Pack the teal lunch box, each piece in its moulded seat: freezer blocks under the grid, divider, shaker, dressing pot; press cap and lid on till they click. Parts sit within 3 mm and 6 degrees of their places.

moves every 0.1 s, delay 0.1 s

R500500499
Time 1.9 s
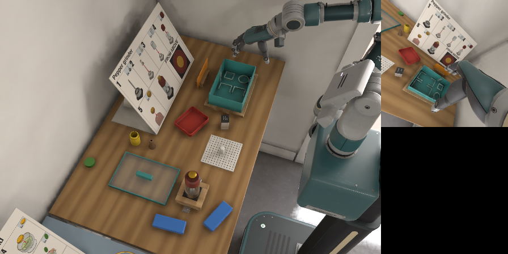C555 R555737492501600500405501532096t515488623i521606624m504606625r487607622l472604602e657671470

hold
Ri501500500r500489501l500498501
Ri502500500m501500500r500458494l502476507
Ri502500500m502500500r502437467l506446496
Rm502500500r503449447l507439468
Rr502477457l505461455
Rl501488464
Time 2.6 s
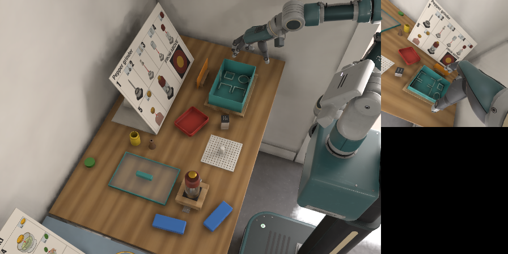C555 R555737492501600500405501532096t515488623i523606624m506606625r490540580l478541587e657671470

Rr500500496l500500486
Rr500500498l501500496
Rr500500498l501500498
R499501498499501500500r500500498
R498503497497501501500r500500498e502509506
R497506496495502502500r500500498l500501499e503516510
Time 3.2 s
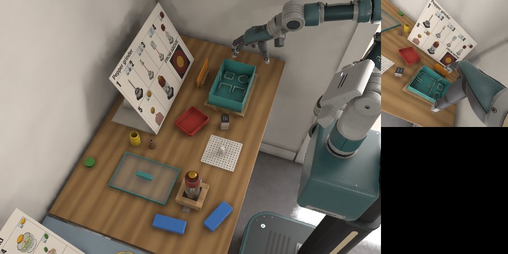C555 R555737492501600499406501533096t515488623i523606624m506606625r490540569l479538561e657672471

R496510496493503503500e503521513
R494512494491504503500r500500498l500501499e502525515
R491514491489504503500e500530518
R488516488488504502500e497534521
R484518485487503502500r500501500e493538524
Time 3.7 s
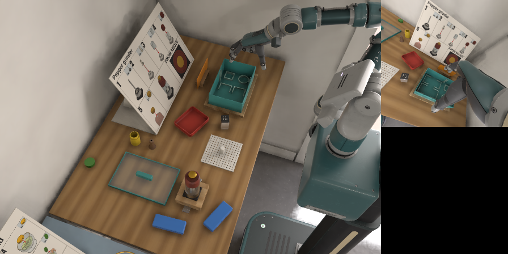C555 R551743489495598483408502538096t515488623i523606624m506606625r490540566l479539560e657685479

R480519481486502502500e489539525
R476519476485502502500e483540525
R473518471485501500500e477539525
R469516466485500499500e470538525
R467514462487499498500e462538525
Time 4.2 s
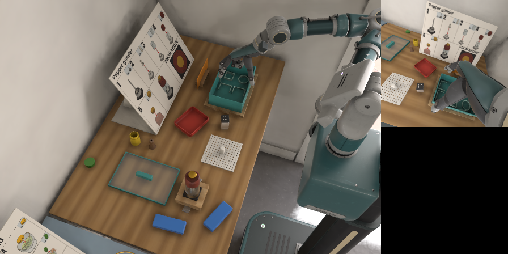C555 R540752476492591459409510540096t515488623i523606624m506606625r490540566l479539560e647706492

R465511457489498497500e456532522
R465507454491497496500
R466506451493496495500
R468503450497496494500
R470501450500496494500
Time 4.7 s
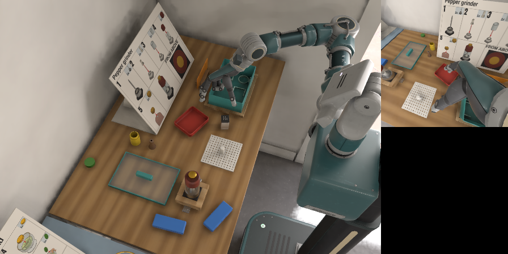C555 R522757454501583444408523532096t515488623i523606624m506606625r490540566l479539560e619720502

R473499452503496495500e438499503
R476498455506497495500
R480496459510498496500
R483498462512499496500
R484496468513500498500
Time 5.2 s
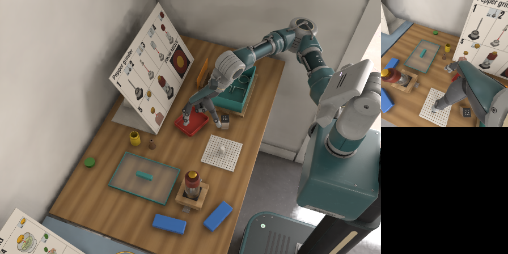C555 R510757432512587453409529530096t515488623i523606624m506606625r490540566l479539560e586720500

R486496474514501500500
R488496480515502501500
R489495484516503502500
R490494488515504503500e477431482
R491494492514504504500e491382471
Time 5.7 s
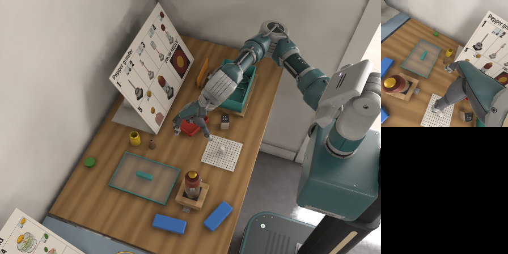C555 R503755422510597476410519539096t515488623i523606624m506606625r490540566l479539560e565710491

R492492498514504505500e496394468
R492491501514505505500e494430469
R493492501511504505500e493465478
R495495500507502504500e493485486
R497496500505502503500e495489490
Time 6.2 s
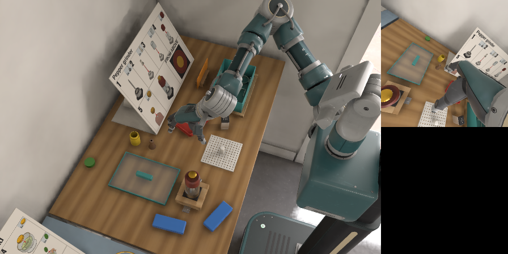C555 R498752421502600496412504547096t515488623i523606624m506606625r490540566l479539560e562679479

R499497499504501501500e497494494
hold
R500499499
hold
hold
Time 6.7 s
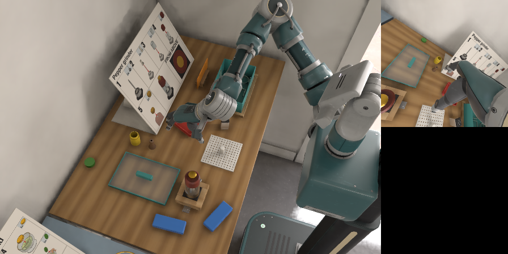C555 R497751422501600500412500548096t515488623i523606624m506606625r490540566l479539560e561677477

hold
hold
R501500498
R501500497
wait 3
B497501500
B489503500
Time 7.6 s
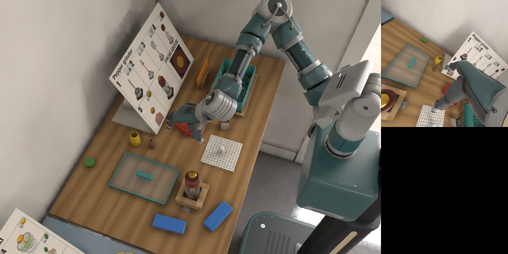C555 R498751421501600500412501548096t515488623i523606624m506606625r490540566l479539560e561677477

R501499498500500501500 B476506500
B461510500
B449513500
R503498498 B441515500
B438515500
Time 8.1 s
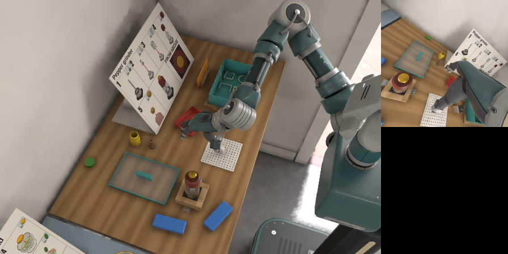C555 R515751410500600500412500548096t515488623i523606624m506606625r490540566l479539560e578677466

B437516500
B440515500
B446514500
B455511501
B466508501
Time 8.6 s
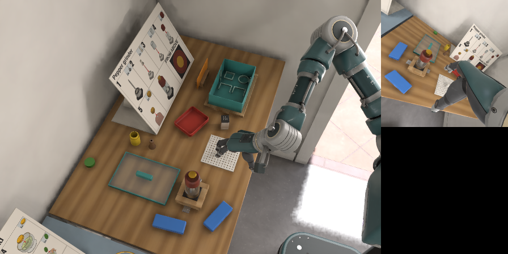C555 R541751393500600500412500548096t515488623i523606624m506606625r490540566l479539560e604677449

B480505500
hold
hold
hold
hold
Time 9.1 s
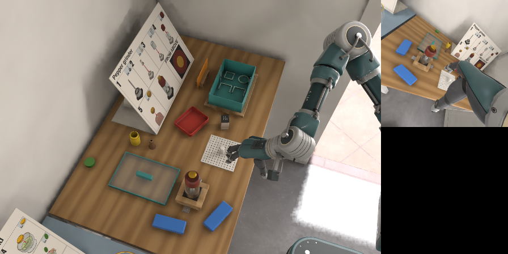C555 R544751391500600500412500548096t515488623i523606624m506606625r490540566l479539560e608677447

hold
hold
hold
hold
R496507493500502500500t500502500i500495501m500498500
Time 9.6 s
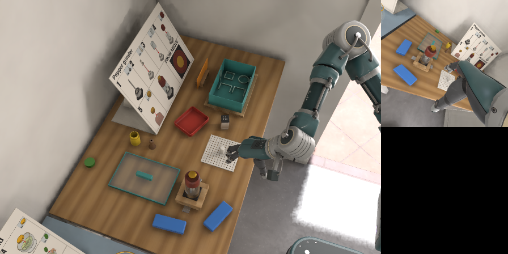C555 R545751391500600500412500548096t515488623i523606624m506606625r490540566l479539560e608677447

R490515486500504500500t500507501i500490501m500493500
R483525477500506500500t500512501i501486501m500488500
R479531472500507500500t500514501i501488500m500488500
R476536469500509500500t500511500i500489500m500488500e458518463
R475537468500509500500t500510500i500496500m500488500
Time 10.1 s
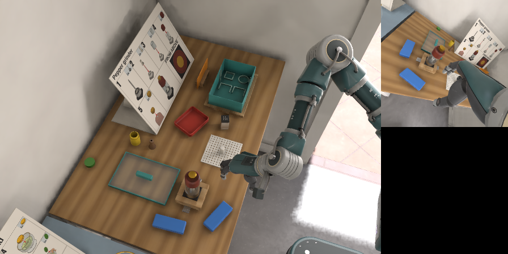C555 R536764380500600500418500557072t515503624i524588625m506592625r490540566l479539560e592683434

R476536468500509500500t500505500i500495500m500495500
R479533471500508500500t500506500i500496500m500495500
R484526477500506501500i500498500m500499500r500500499
R489517484500504501500t501513499i499495500m500494499r500500497l500500498
R494508492t500502500i500499500m500499500r500500499l501500500
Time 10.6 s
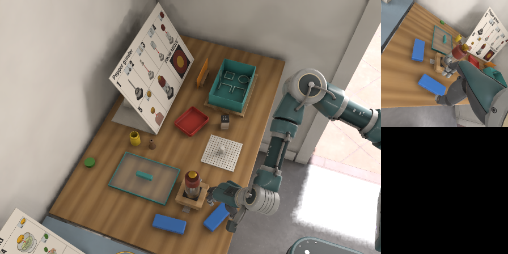C555 R526779368500600500426500567055t515513624i524582626m506583625r490540565l479539559e578694418

Rt500498500m500499500r500500501
R501500499l500500501
Ri500501500
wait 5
R500500500
hold
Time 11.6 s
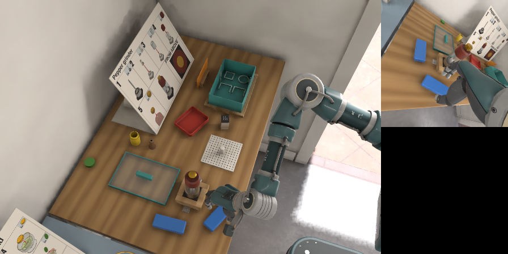C555 R525780367500600500426500567056t515512624i524582626m506582625r490540566l478539560e577695417

hold
hold
R500509502500501500500t500502500i500499500m500499500
R499519505t500508500i500496500m500496500r500500499l501500499e497521505
R499526506501502500500t500503500i500499500m500499500r500500499l501500500e496527505
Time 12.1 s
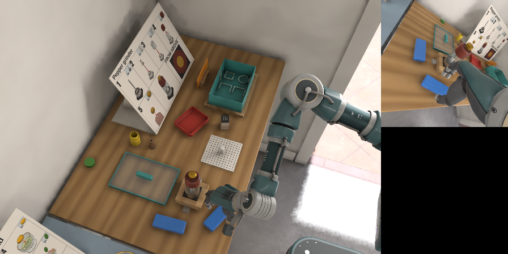C555 R525783368500600500426500568052t515514624i524581626m506581625r490540566l479539560e577698418

R500526505t500508499i500496499m500496499r500500498l500500499
R501522502t500498500i500499500m500499500r500500501l500500501e497522501
R501517500r500500501e499524505
R500510499m500501501l500500501e500519505
Ri500501500e500508502
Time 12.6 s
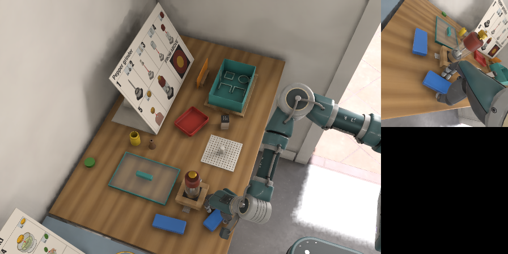C555 R524793370500600500427500569049t515515624i524579626m506579625r490540566l479539560e576710420

hold
Rt500503500i500497500m500497500
Rt500505500i500495500m500495500
Rt500505500i500495500m500494500
Rt500504500i500495500m500494500
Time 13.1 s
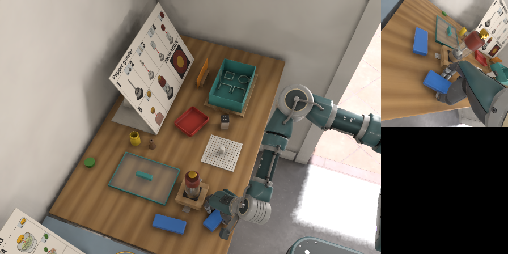C555 R524794370500600500427500569042t515518624i524575625m506575626r490540566l478539560e576710420

Rt500504500i500495500m500494500
Rt500499500i500495500m500500499
Rt500505499i500498499m500497498l501500499
Rt501515497i499495498m500494497r500500497l501500497
Rt502524495i499492498m500490497
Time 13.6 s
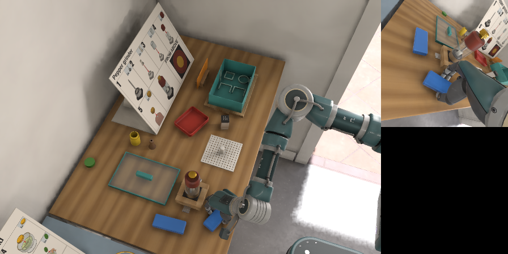C555 R524794370500600500427500569039t515519624i524572625m506572625r490540566l479539559e576710420

Rt502524494i499490498m500489497r500500497l501500497
Ri499489498r500500497l501500497
Rm500488497r500500497
Rr500500497l500500498
Rr500500497l500500498
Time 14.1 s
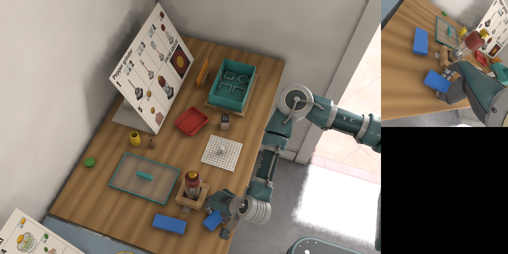C555 R524794370500600500427500569037t516521624i524572625m507572625r490540561l479539555e576710420

hold
R501497499r500501497l500501498
R502488500
R504477504
R512470516499498499500
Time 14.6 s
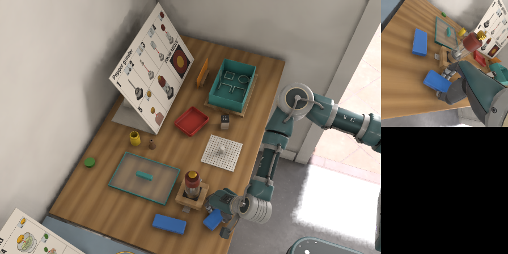C555 R525789370500600500427500569037t516521624i524572625m507572625r490541557l479540552e577707421

R522470530497496499500r499501499l500501499e524478538
R530476543497495498500e535477550
R533482549497495498500e543483554
R531485553497495497500r500502499l500501499e550490555
R526487556496494497500e557494553
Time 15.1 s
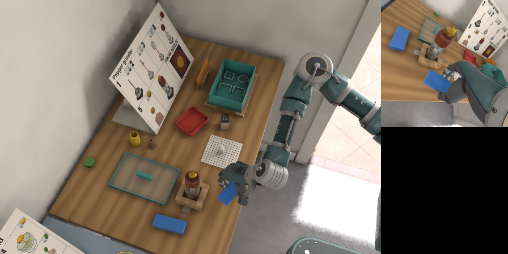C555 R539778391503600495422505562037t516521624i524572625m507572625r490542556l478541551e595698445

R520489559496494497500e560498547
R514491561497494497500e560502540
R508492562497495497500e557505532
R504493562497495497500e551507524
R502493563497495497500e547507519
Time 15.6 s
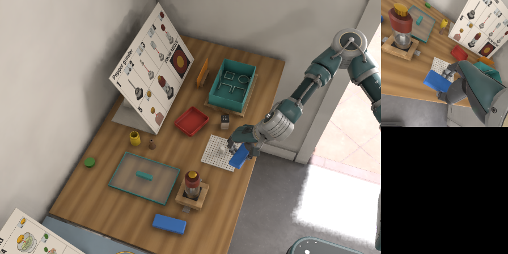C555 R546774423509599489417514554037t516521624i524572625m507572625r490543556l478542550e625699465

R502494563498494497500e540508514
R502494563498494498500e533508510
R502494563497494498500e526508507
R502493563497495498500
R502493563498495497500
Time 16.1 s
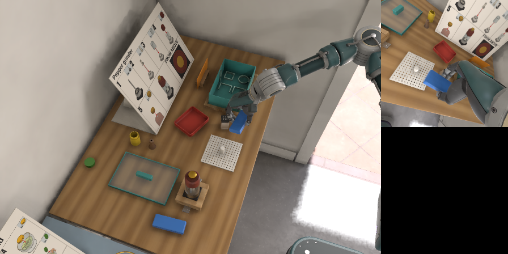C555 R547771455515598484413521544037t516521624i524572625m507572625r490543556l478542550e641702470

R502493562498494497500
R502494562498494497500
R502494559498495497500e490503499
R502495555499495497500e485500497
R502495543499496498500
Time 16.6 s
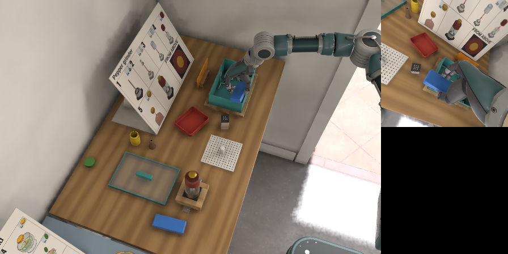C555 R548768487523596482411528535037t516521624i524572625m507572625r490543556l478542550e639705470

R502496530500497499500
R501497514
R501498504
R501499499500500500500
hold
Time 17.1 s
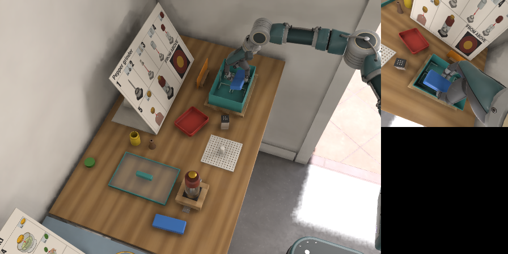C555 R548767495524595482410529533037t516521624i524572625m507572625r490543556l478542550e636705469

hold
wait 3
R499503496501499499500
R497508494502499498500
R495512493503499497500
R496514494
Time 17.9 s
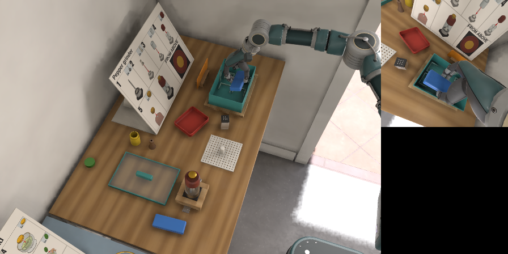C555 R547770494526595483410530532037t516521624i524572625m507572625r490543556l478542550e633706469

R498519496501500498500
R501524498501500499500
R502527499
R502526499
R502521499t501522495m499487496e495506499
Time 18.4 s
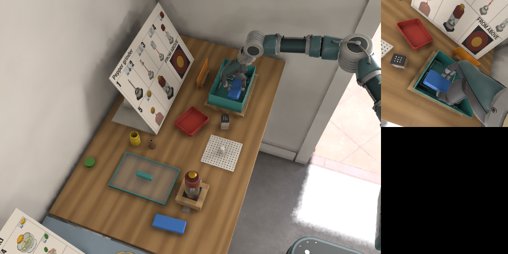C555 R546782493528595485411532532037t516521624i524572625m507572625r490543556l478542550e631710469

R501515498
R501510498
R501507498
R501505499
R501504499
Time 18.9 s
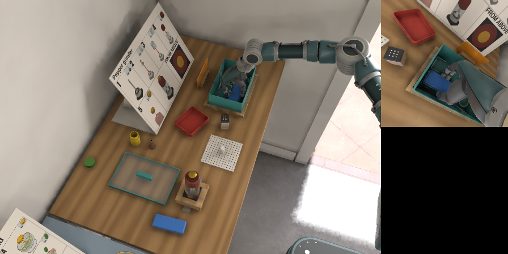C555 R547789493528595485411532532037t516520624i524572625m506572625r490543556l478542550e630712468

R501503501
R502501502
R502500501502499499500
R502501498504499499500
R500501496506498498500
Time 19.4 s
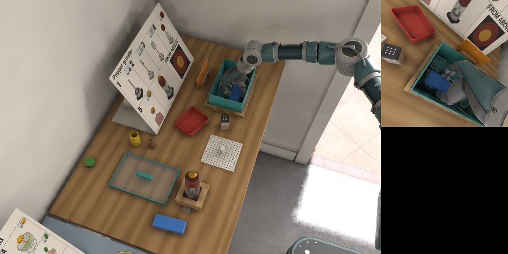C555 R547790494529595487411532532037t516520624i524572625m506572625r490543556l478542550e630712468

R500501496506498498500
R498500497
R498500499
R498499500
R498499500
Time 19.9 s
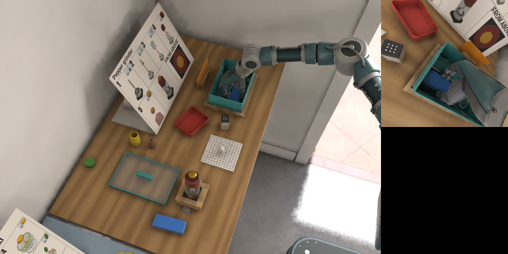C555 R546791494531595493411531532037t516520624i524572625m506572625r490543556l478542550e628712468

R500499499502500503500
R502499498503500507500
Rt500524494i500492498m500490496
R501499498
hold
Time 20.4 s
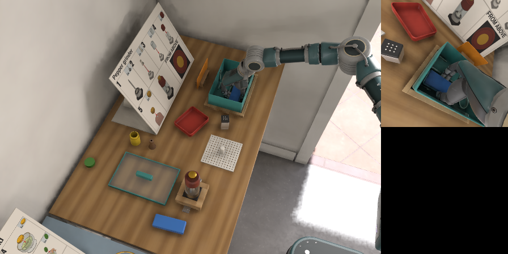C555 R546791494525597495409525533037t515519625i524571625m506571625r490543556l478542550e632712469

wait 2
Rt500518496i499493499m500492498
R499499499t500506499i500498499m500497499
Rt500499500i500501500m500501500
Rt500499500i500502500
Rt500499500i500503500m500503500
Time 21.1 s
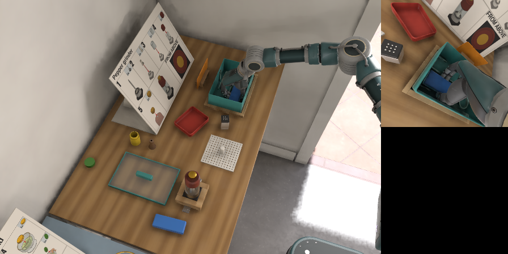C555 R546792494525597495409525533040t515517625i524572625m506572625r490543556l478542550e632712469

Rt500499500i500503500m500503500
Rt500498500i500504500m500504500
Rt500498500m500503500
hold
Rt501499499
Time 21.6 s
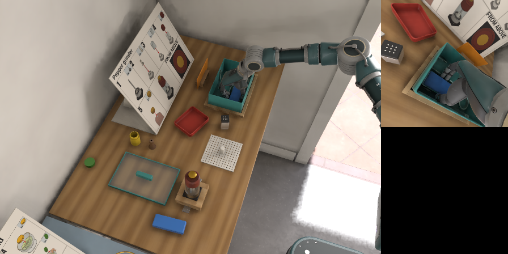C555 R546791494525597495409525533047t515514625i524576625m506576625r490543556l478542550e632712469

Ri500502500
hold
hold
Rt500498500
hold
